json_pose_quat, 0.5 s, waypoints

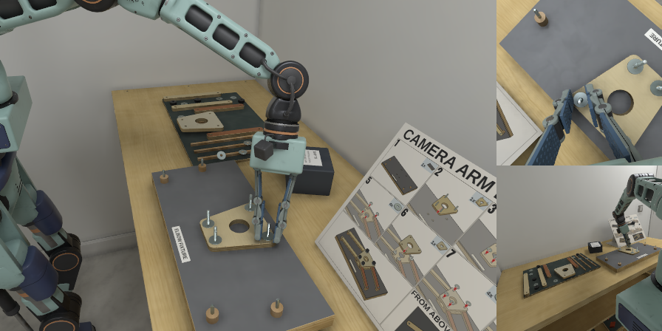R 546 -432 69, -17 -29 -94, -86 51 0, 23. Base. Camera 302 -897 541, 33 78 -53, 93 -36 5
{"arm": {"position": [0.546, -0.432, 0.069], "rotation": [0.151, 0.489, -0.855, 0.085], "gripper": 0.023}, "base": [0.000, 0.000, 0.000]}

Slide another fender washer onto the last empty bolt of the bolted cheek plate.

{"arm": {"position": [0.546, -0.432, 0.068], "gripper": 0.038}}
